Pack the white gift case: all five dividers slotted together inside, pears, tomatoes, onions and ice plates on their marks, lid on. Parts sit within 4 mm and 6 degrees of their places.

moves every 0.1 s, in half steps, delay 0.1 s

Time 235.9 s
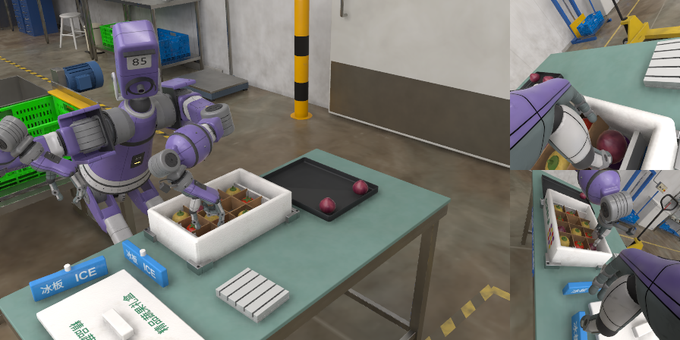C527 R369667549500600500600500509032t515523624i521570626m504570626r487570622e298659582 L459703562502600494400501491029t515484625i515423625m507457574r490460566e465649631

L500536500m500500501
L502530499r500500501
L500524500e502528499
L500514500i500499500e503520501
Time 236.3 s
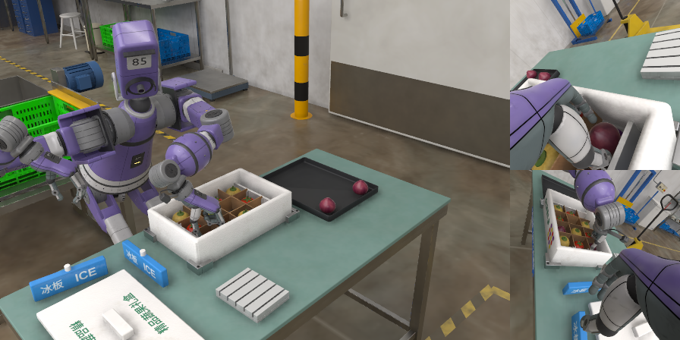C527 R369667549500600500600500509032t515523624i521570626m504570626r487570622e298659582 L459710562503600494400503491028t515483625i515424625m507457575r490460567e464654630

hold
L501502502500500500500i500498500
Lt499502499
hold
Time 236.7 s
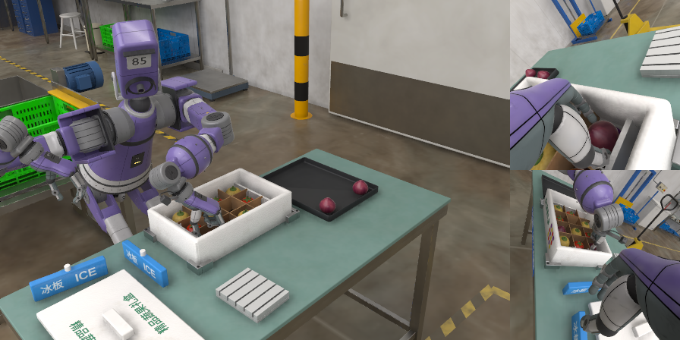C527 R369667549500600500600500509032t515523624i521570626m504570626r487570622e298658582 L459711562503600494400502490028t516483625i515423625m507457575r490460567e465656630

L500500500t499497500i500502500
Lt499496500i500505500
hold
Lt499496500i500505500
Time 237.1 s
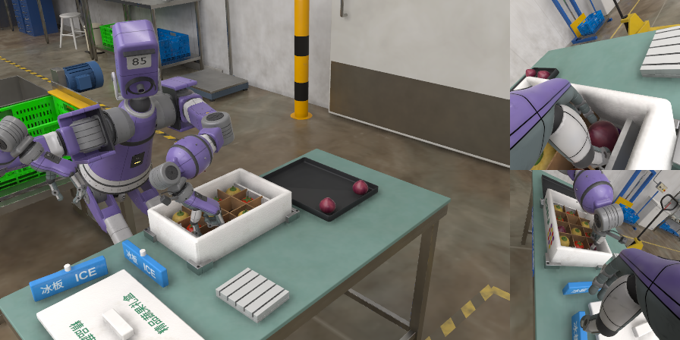C527 R369667549500600501600500509032t515523624i521570626m504570626r487570622e298658582 L459711562503600494400502490023t516479624i515426625m507457575r490460567e465656630

Li500505500
Lt500497500i500499500
Li500504499m500500499r500500499
Lt501494499i501508499m500500497r500500497
